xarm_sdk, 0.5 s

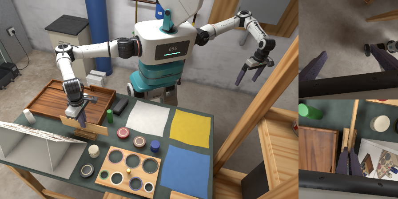R 302 -541 92, 1 0 -100, 81 -59 1, 5. L 341 452 152, 0 0 -100, 0 -100 0, 128. Base. Camera 930 -493 898, -62 30 -73, 37 93 7
right.set_servo_cartesian([302.0, -540.8, 91.7, 179.5, -0.5, 53.8])
right.set_gripper_position(32)
left.set_servo_cartesian([340.9, 452.3, 151.9, -180.0, 0.0, 0.1])
left.set_gripper_position(850)
base.move(0.0, 0.0, 0.0)

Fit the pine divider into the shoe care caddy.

right.set_servo_cartesian([280.9, -539.7, 156.9, 180.2, 0.1, 61.6])
right.set_gripper_position(0)
left.set_servo_cartesian([340.9, 452.3, 151.8, -180.0, 0.0, 0.1])
base.move(-0.3, 0.0, 0.0)
